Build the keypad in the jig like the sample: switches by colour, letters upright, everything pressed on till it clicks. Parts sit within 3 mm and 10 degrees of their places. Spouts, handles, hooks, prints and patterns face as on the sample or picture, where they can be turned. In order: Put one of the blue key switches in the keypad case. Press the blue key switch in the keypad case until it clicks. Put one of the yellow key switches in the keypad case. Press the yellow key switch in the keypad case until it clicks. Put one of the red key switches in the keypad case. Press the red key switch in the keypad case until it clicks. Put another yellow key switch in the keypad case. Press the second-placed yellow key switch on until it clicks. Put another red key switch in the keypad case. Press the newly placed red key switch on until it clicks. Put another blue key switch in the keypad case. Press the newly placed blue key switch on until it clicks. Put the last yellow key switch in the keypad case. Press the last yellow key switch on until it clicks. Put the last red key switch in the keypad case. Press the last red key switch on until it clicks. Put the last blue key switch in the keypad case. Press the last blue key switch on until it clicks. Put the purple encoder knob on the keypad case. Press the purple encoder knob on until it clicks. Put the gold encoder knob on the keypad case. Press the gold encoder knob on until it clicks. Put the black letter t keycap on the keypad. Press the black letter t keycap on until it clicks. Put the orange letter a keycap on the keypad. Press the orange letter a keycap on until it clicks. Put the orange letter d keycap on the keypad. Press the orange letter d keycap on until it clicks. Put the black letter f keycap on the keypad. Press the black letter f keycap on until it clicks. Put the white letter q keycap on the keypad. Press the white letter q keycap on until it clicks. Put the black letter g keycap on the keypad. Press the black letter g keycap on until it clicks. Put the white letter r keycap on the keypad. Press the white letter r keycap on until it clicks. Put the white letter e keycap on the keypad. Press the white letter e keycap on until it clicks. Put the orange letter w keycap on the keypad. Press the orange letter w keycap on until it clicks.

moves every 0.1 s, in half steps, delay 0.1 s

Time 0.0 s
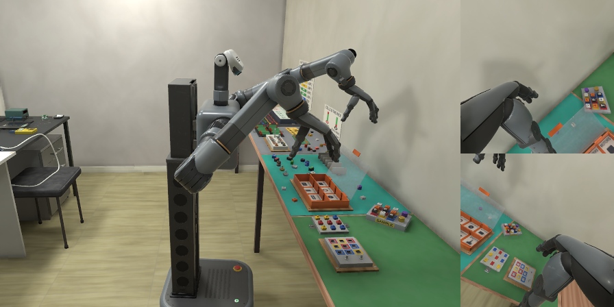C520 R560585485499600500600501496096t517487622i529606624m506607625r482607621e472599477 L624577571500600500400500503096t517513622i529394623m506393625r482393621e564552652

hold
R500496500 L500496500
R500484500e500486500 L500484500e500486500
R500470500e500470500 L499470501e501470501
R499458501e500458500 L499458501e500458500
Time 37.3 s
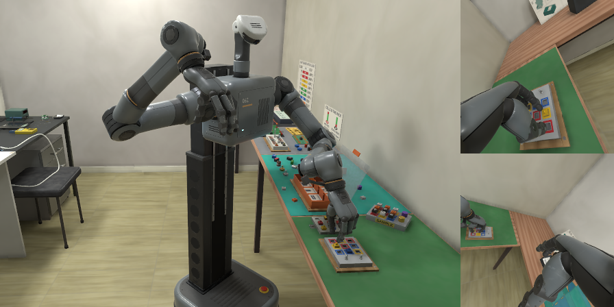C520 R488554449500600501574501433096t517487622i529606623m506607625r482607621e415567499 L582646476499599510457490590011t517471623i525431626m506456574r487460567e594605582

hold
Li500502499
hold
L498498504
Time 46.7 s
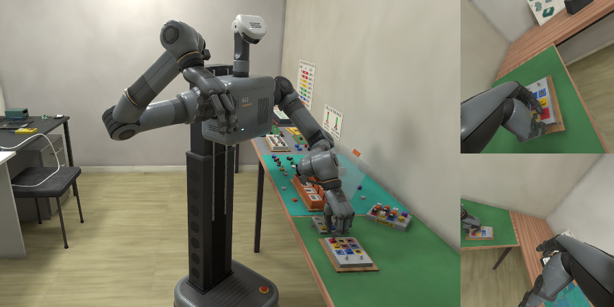C520 R488553450500600500574500433096t517487622i529606623m506607625r482607621e415567499 L582648483499600508459492591007t517471624i525439623m506456574r487460566e595609589

L500486503
L500486500
Li500503500
Li500505499
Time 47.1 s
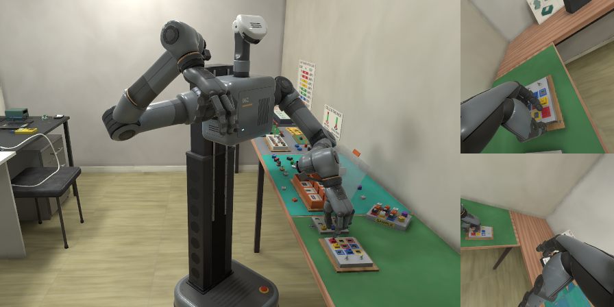C520 R488554449500600501574501433096t517487622i529606623m506607625r482607621e415567499 L582646484499599510459490591011t517471624i526431626m506456574r487460566e596607589

hold
L501500501
L500498508497500500500
L499496520
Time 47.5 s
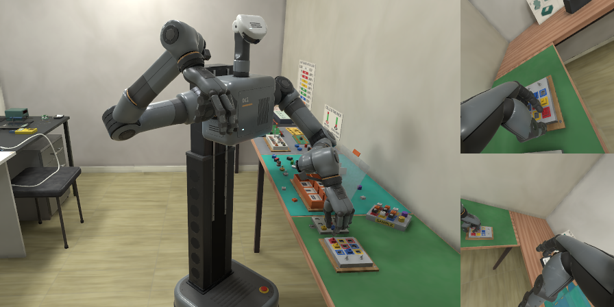C520 R488553449500600501574501433096t517487622i529606623m506607625r482607621e415567499 L581646484499599511459490591009t517472624i525435625m506456574r487460566e596607589

L498500542493502498500
L499504561489504500500
L497510565489504500500
L498516557490502498500
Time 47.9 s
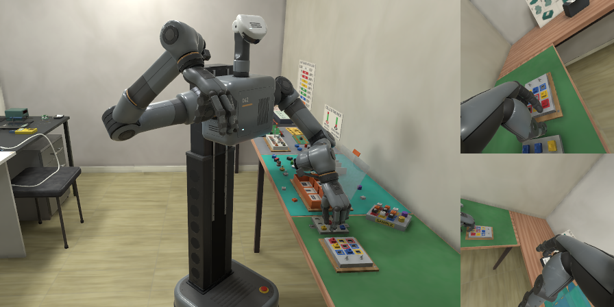C520 R488554449500600501574501433096t517487622i529606623m506607625r482607621e415567499 L581646492499600505461495592009t517472624i525436625m506456574r487460566e598610599

L497522538493502498500
L496526520
L498526507
L501524501
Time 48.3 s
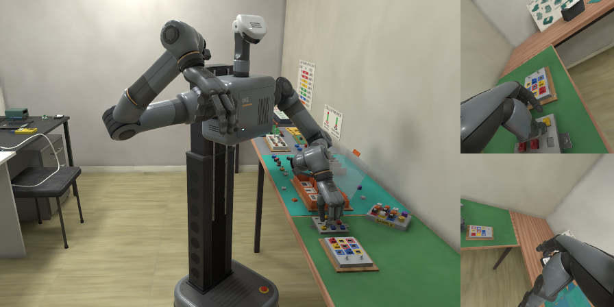C520 R488553449500600501574501433096t517487622i529606623m506607625r482607621e415567499 L581651501500600499462501593009t517472624i525436625m506456574r487460566e598614611

L500518500499500501500
L500512500
hold
hold
